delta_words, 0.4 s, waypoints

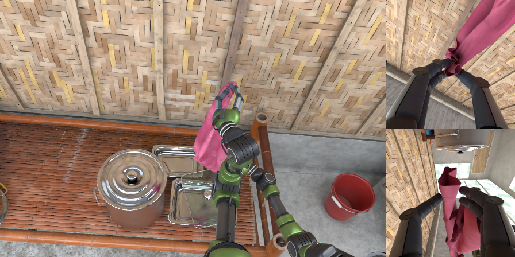R 238 1409 851, -99 -11 4, -4 7 -100, 31, tips 0 -24 146, 12 24 147, -12 24 147. L 189 830 787, 18 -17 97, -88 41 24, 0, tips 0 6 146, 12 -7 148, -12 -6 147. Camera 1783, 6 80 60, 100 -7 0

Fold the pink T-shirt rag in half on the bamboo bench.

R right 0 close 17t500510500i500492500m500492500 L right 0t500469479i500526486m500524486
